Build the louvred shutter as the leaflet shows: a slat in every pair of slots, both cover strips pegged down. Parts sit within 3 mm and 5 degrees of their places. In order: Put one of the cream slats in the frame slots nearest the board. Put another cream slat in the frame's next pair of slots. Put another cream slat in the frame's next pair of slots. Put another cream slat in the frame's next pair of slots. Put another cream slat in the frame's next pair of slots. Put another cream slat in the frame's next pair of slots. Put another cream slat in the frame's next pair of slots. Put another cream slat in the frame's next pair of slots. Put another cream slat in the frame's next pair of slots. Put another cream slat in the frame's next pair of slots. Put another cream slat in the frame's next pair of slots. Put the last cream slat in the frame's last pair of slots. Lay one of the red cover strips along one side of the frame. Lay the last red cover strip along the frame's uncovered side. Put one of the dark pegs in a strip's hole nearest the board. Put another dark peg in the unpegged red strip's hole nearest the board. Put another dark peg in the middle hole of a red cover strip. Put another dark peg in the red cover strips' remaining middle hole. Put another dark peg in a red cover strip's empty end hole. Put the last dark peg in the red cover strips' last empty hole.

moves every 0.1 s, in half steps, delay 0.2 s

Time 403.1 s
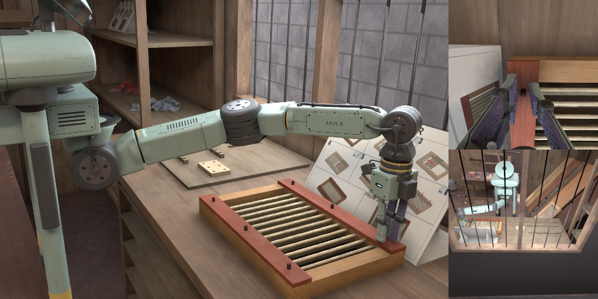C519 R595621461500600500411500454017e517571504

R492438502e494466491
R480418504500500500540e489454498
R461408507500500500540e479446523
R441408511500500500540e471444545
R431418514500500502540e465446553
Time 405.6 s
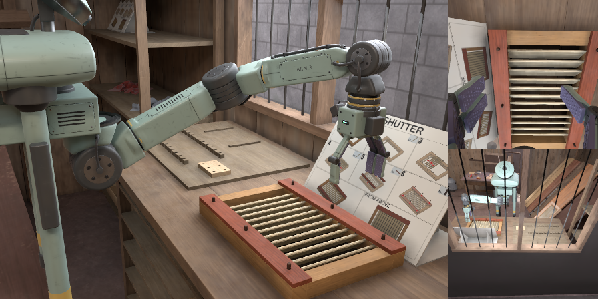C519 R576589464500600500411499454102e506551516

done
